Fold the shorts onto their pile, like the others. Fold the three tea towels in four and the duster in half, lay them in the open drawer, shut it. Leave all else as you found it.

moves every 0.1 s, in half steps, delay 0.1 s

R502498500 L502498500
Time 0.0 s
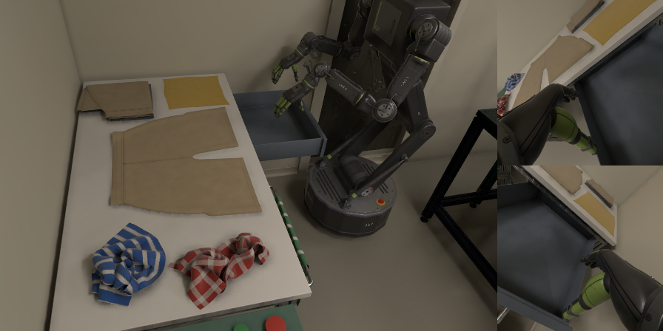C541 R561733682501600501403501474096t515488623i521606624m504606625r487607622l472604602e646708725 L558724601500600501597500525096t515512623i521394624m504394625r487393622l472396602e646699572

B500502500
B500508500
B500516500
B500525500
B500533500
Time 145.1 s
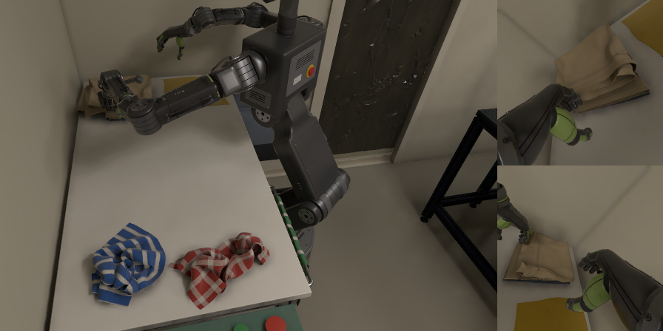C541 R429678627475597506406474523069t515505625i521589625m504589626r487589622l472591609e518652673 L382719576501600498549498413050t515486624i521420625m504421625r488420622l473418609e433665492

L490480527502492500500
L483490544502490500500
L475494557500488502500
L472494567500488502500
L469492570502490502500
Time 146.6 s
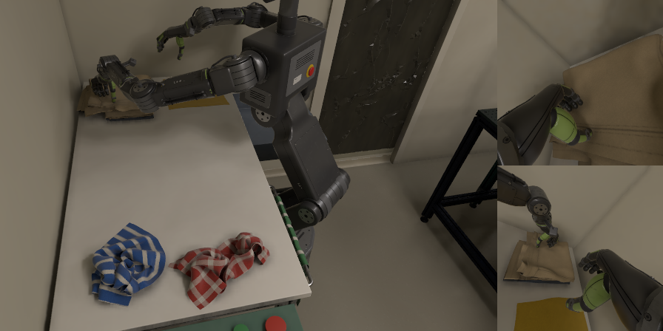C541 R429678627475597506406474523069t515505625i521589625m504589626r487589622l472591609e518652672 L367722607500600500566500425050t515486624i521420625m504421625r488420622l473418609e427669527

hold
hold
hold
Lt500499500
L504500501
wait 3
Li501500501
hold
Li501501501
hold
L502500500
hold
hold
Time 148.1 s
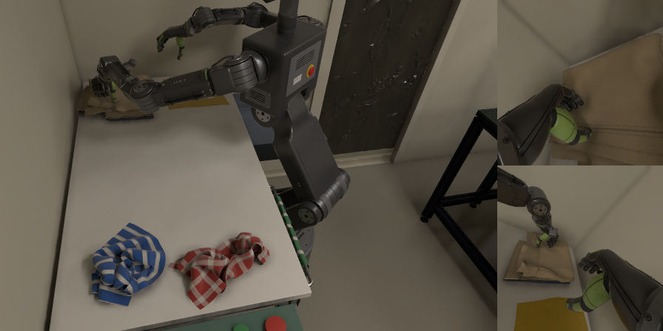C541 R429678627475597506406474523069t515505625i521589625m504589626r487589622l472591609e518652672 L366723607500600500566500425050t515486624i521421626m504421625r488420622l473418609e427669527

L504498499i500500499
hold
Li499499499
Lt500499500
L505498497
L507498491
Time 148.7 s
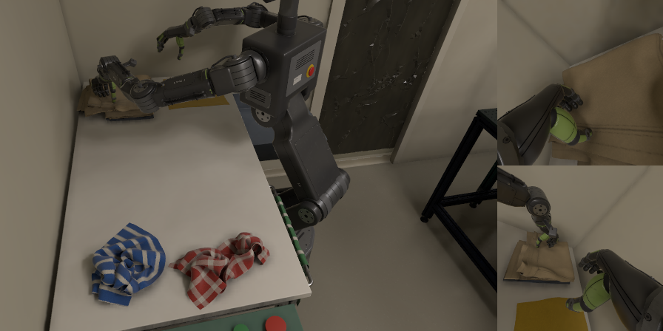C541 R429678627475597506406474523069t515505625i521589625m504589626r487589622l472591609e518652672 L367723606500600500566500425050t515486624i521420625m504421625r488420622l473418609e427669527

L510500487
L512500486
L512498486
L512498486t500502501i501501501
L512500486t500503501i501502501
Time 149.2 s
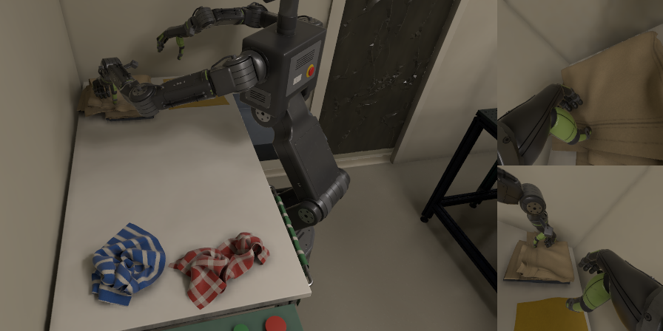C541 R429678627475597506406474523069t515505625i521589625m504589626r487589622l472591609e518652672 L369723603500600500566500425048t515483624i521420625m504421625r488420622l473418609e428670522

L512500488t500504501
L512498486
L510500485t499505500
L510500485t499505500
L512498486
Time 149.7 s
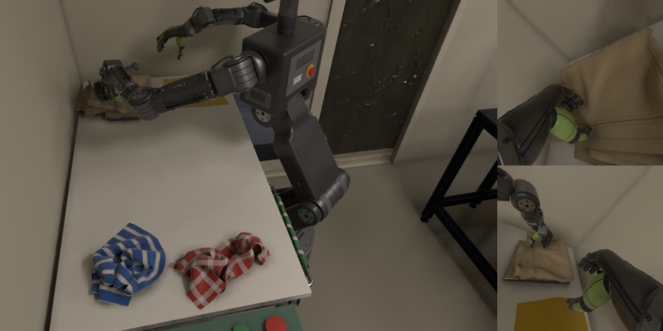C541 R429678627475597506406474523069t515505625i521589625m504589626r487589622l472591609e518652672 L371723600500600500566500425048t516484625i521421626m504421625r488420622l473418609e428670517

L510498489t499505499
L507500495i499501499
hold
Lt499504500
L502498498
L502488498
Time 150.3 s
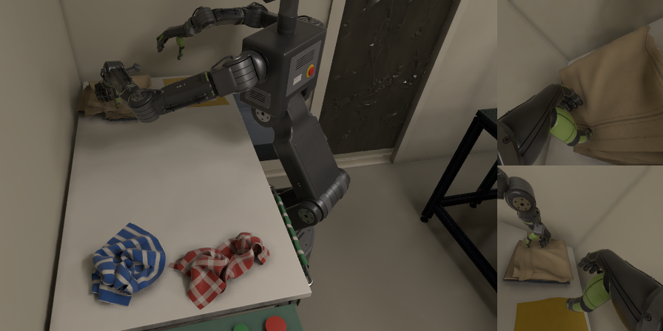C541 R429678627475597506406474523069t515505625i521589625m504589626r487589622l472591609e518652672 L372723598500600500566500425050t515486624i521421625m504421625r488420622l473418609e428670515

L502470498
L502450500
L504430503502498502500t500498500i500499500
L506424499501496504500t500498500m500499500r500499500l500499500
L509428493503492505500i500498500
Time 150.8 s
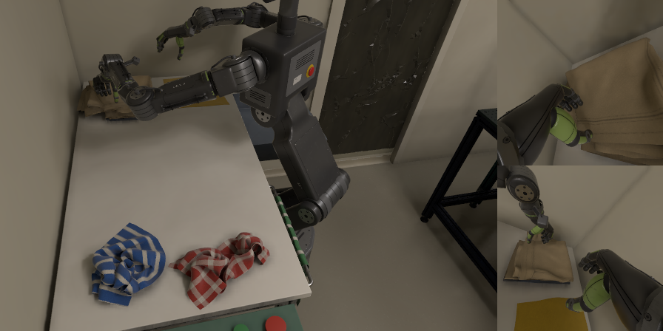C541 R429678627475597506406474523069t515505625i521589625m504589626r487589622l472591609e518652672 L372714598500600500566500425053t515489624i521421625m504421625r488420622l473418609e427667513

L514432484507488507500m500498500r500498500l500498500
L520434475507488507500
L526438463505488507500t500501500i500498500m500498500r500498500l500498500
L531440456505488507500e510474445
L538444449507488507500t500502500i500498500m500498500r500498500l500499500
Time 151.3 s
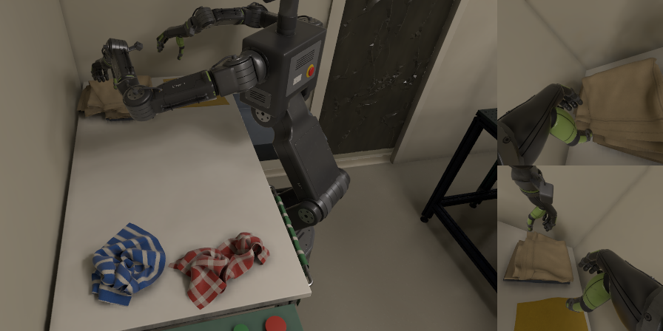C541 R429678627475597506406474523069t515505625i521589625m504589626r487589622l472591609e518652672 L376696592493600505573508432053t515487624i521419625m504419625r488418622l472416609e428662504

L541446439507488507500r500499500
L546452432505488507500t500502500i500498500m500498500r500498500l500499500
L551456427505488507500r500499500
L549462430505490505500t500502500r500499500l500498500
L539472443503492505500l500499500
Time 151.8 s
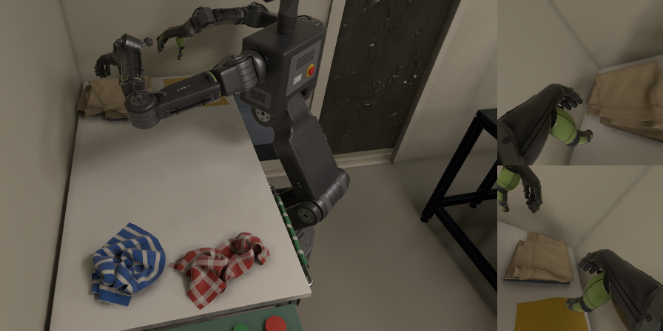C541 R429678627475597506406474523069t515505625i521589625m504589626r487589622l472591609e518652672 L387682575485598510580518442058t515490624i521417625m504416625r487416622l472414609e435654483

L526484463502496502500
L512492486
L504498499
hold
hold
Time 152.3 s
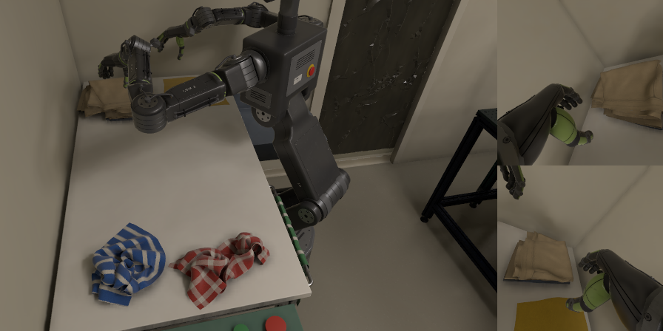C541 R429678627475597506406474523069t515505625i521589625m504589626r487589622l472591609e518652673 L392678566482598511581521446059t515491624i521416625m504416625r487416622l472413609e441650474

hold
R517500507500504498500i500499500 L514498516500504500500
R532504517498508498500r500499500l500499500 L525502536498510500500t500499500
R545512527497514495500t500505500i500497500m500498500 L536508556496518497500
R556518532497518493500t500502500i500498500r500498500l500499500 L544514569496524497500l500501500
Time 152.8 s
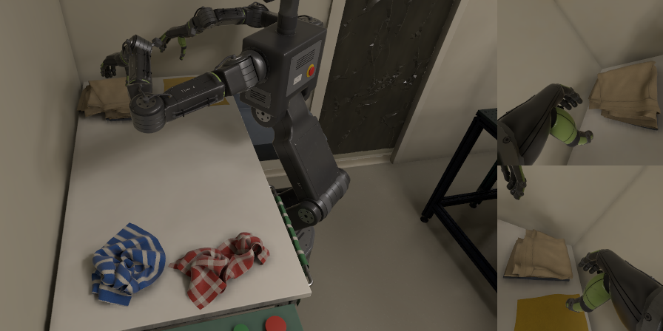C541 R432679628476597506407475525069t515505625i521589625m504589626r487589622l472591609e520652674 L394679570483598511579520443059t515491624i521416625m504416625r487416622l472413609e439651477

R558520533497520493500t500507500i500496500 L548518574496526497500
R556522531497520495500t500499500i500499500r500498500l499502499 L546520573496526497500e472516552
R554526530497518495500t500504500i500498500m500499500 L544522571496524497500e474516553
R551528528497518493500t500499500r500498500l499502499 L542524569496524497500i500501500m500501500r500501500e478522553
R549530527497520492500m500498500l499503499 L540528569496526497500e482524556
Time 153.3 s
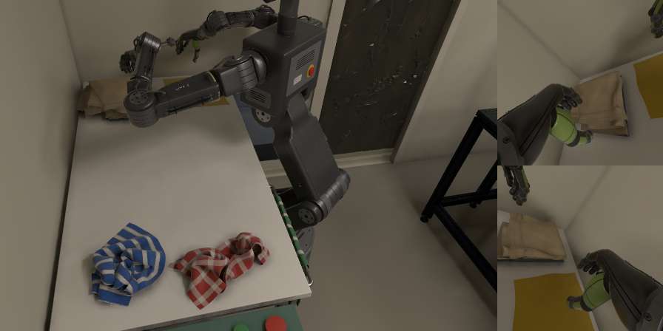C541 R447685637482598507412481543062t515509625i521585625m504587626r487587622l473585610e529657679 L406685589488599511564516425059t515490624i521416625m504416625r487416622l472414609e432657490

R547532527497520493500t500499500m500500499r500498500l499502499 L538530568496526497500t500499500m500500501e485528560
R545534527497520493500t500505500i500497500m500499500l499502499 L539534566497526495500m500501500e487526559
R541534526497518493500t500499500i500499500r500498500l499502499 L537534564496524497500t500498500i500501500l500501500
R537536524497518493500t500506500i500496500m500497500l499502499 L533534564496524497500t500499500
R535536523497520493500t500500499i500499500m500497500r500498500l499503498 L533536564496526497500t500498500
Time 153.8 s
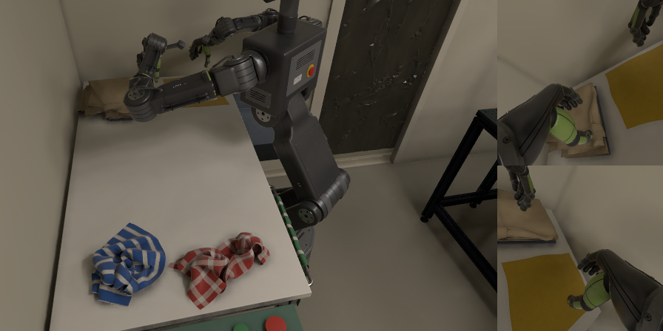C541 R459695644489599506420488559058t515511625i521583625m504586625r488585622l473583611e536661682 L416694608494599509545511411057t515489624i521417625m504417625r488417622l472414609e428663506

R531538523497520493500t500505500i500497500m500499500l499502498e519514505 L531538561498526498500t501500500
R529538520497518493500t500498500i500501500m500499500l500502499e518512503 L531538561498524498500t501500500
R528542518497516495500l501498499e520516503 L529540561496522497500t500501500
R526544518496516497500l500501499 L528544559496520499500
R524550518497516495500t500499500 L526550556496520501500
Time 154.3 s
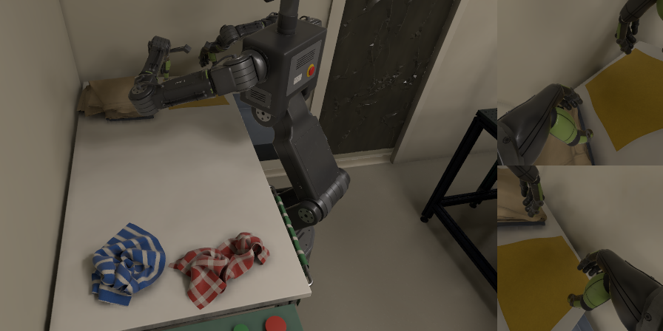C541 R468706650496600504431494572055t515512625i521582625m504583625r488583622l473584610e542665683 L425705625499600506523506403056t515489624i521418625m504417625r488417622l472415609e427669523

R520550517497514495500 L524554554496518499500
R518556515496514497500 L522560554496518499500
R516556514496514497500 L521560552496518499500
R513546510496510497500 L516550541496516499500
R509532505498506498500 L510534526498510502500
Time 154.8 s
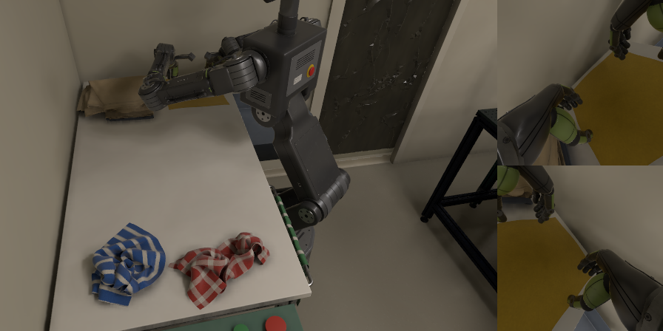C541 R473722655500600501442499581056t515511625i521582625m504583625r488583622l473585609e547673683 L431721641500600501505501400056t515489624i521418625m504417625r488417622l472415609e431675540

R504516503500504500500 L506516511500504502500
hold
L500498498
hold
hold
